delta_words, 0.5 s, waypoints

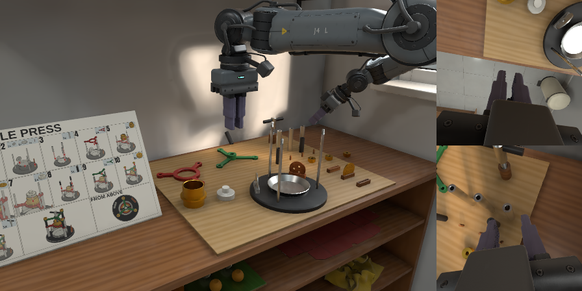R 372 368 1245, -56 77 31, 49 0 87, 36. L 35 224 732, -1 100 0, 86 1 51, 13. Base. Camera 505, 0 36 93, 100 1 0

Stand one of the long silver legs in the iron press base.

R left 39 down 50 away 21 tipaway 0 L right 0 B500500500
